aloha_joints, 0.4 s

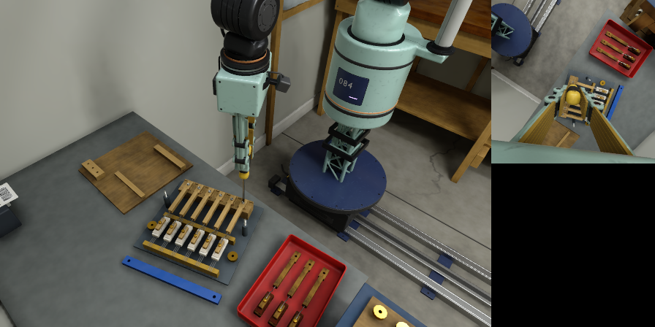R joints -4 38 105 0 37 -114, 783 49 230, 0 0 -100, 88 47 0, 31. Torso joints 148. Base. Camera 1207 422 785, -53 -46 -72, -66 75 1
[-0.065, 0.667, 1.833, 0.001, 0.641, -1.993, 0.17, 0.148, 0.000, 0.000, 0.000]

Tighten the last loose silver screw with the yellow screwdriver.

[-0.067, 0.674, 1.837, -0.003, 0.628, -1.611, 0.12, 0.148, 0.000, 0.000, 0.000]
